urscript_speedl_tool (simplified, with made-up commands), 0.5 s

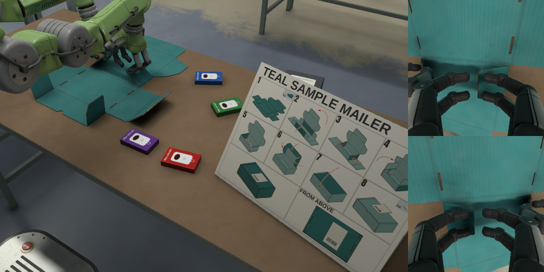R -247 670 1086, -20 97 14, -81 -24 53, 20, tips 18 -18 130, 18 18 131, -18 18 131, -18 -18 131. L -339 669 1146, 21 97 -13, -82 24 53, 20, tips 18 18 131, 18 -18 131, -18 -18 131, -18 18 130. Base. Camera 1494, 0 67 74, 100 0 0

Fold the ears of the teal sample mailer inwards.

right: speedl(in_tool([0.045, 0.018, -0.083, 0.02, 0.01, -0.48]), a=5)
right: rq_move(213)
right: set_thumb([0.000, 0.000, 0.000])
right: set_index([0.000, 0.000, 0.000])
right: set_middle([0.000, 0.000, 0.000])
right: set_ring([0.000, 0.000, 0.000])
left: speedl(in_tool([0.071, 0.029, -0.096, -0.15, 0.00, 0.00]), a=5)
left: rq_move(215)
left: set_thumb([0.000, 0.000, 0.000])
left: set_index([0.000, 0.000, 0.000])
left: set_middle([0.000, 0.000, 0.000])
left: set_ring([0.000, 0.000, 0.000])
set_base([0.000, 0.000, 0.000])
